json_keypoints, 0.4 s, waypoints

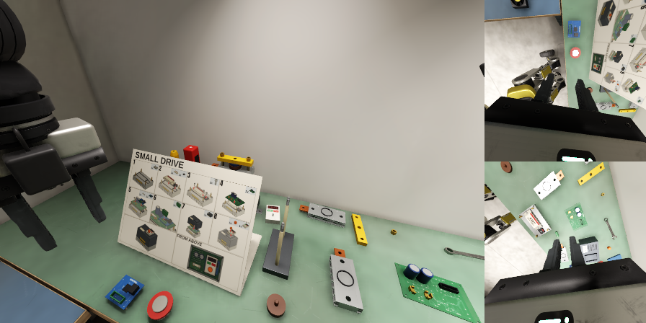R 439 -343 376, 0 1 -100, 90 -44 0, 18. L 251 259 337, 0 0 -100, 90 -43 0, 42. Base. Camera 129 17 524, 85 17 -50, 19 -98 0
{"right": {"points": [438.7, -343.7, 495.9, 421.8, -334.6, 376.0, 455.5, -351.1, 375.9]}, "left": {"points": [251.7, 258.9, 457.0, 279.3, 245.5, 336.9, 223.3, 272.4, 337.1]}, "base": [0.0, 0.0, 0.000]}

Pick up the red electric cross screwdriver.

{"right": {"points": [438.5, -343.3, 496.2, 421.5, -334.4, 376.2, 455.3, -350.8, 376.1]}, "left": {"points": [251.2, 259.0, 457.0, 279.0, 245.6, 336.9, 223.1, 272.5, 337.0]}, "base": [6.6, -1.3, -0.226]}
